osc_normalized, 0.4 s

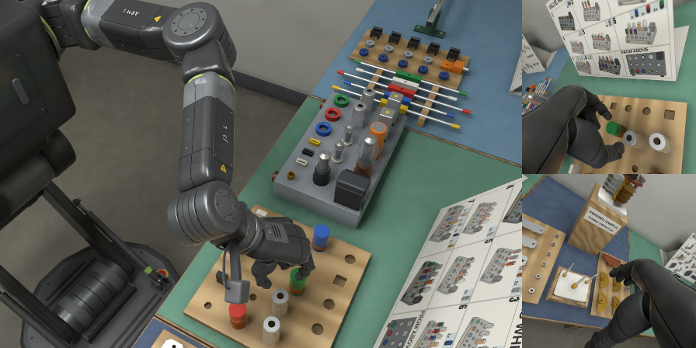R 443 -354 245, 0 0 -100, 98 -20 0, 96, tips 15 -12 123, 21 106 124, 4 106 125, -13 107 122, -28 104 102. L 609 54 128, 0 0 -100, -68 -73 0, 23, tips 15 -20 124, 15 -73 126, 6 -43 74, -10 -40 66, -21 -39 60. Base. Camera 773 -259 807, -35 54 -77, 84 54 -1

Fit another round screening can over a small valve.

[0.000, 0.004, 0.001, 0.000, 0.000, 0.000, -1.00, 0.000, 0.000, 0.000, 0.000, 0.000, 0.000, 0.000, 0.000, 0.000, 0.000, 0.000, 0.000, 0.000, 0.000, 0.000, 0.000, -0.005, -0.178, 0.002, 0.005, 0.003, 0.52, 0.000, 0.000, 0.000, 0.000, 0.000, 0.000, 0.000, 0.000, 0.000, 0.000, 0.000, 0.000, 0.000, 0.000, 0.000, 0.000, 0.000, 0.000]
